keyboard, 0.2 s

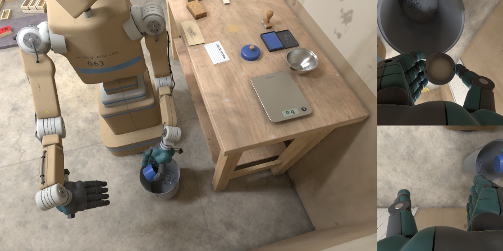R -494 1054 205, -4 98 17, 97 0 25, 156, tips 0 -96 181, 43 93 184, 14 93 184, -14 93 184, -43 93 184. L -213 1207 387, -41 81 -42, 38 -26 -89, 72, tips 0 49 180, 43 -48 184, 14 -49 184, -14 -49 184, -43 -48 184. Camera 1592, -2 88 48, 100 2 0

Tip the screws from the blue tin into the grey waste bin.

L> a2 f5 w3 k6 e12 l6 x15
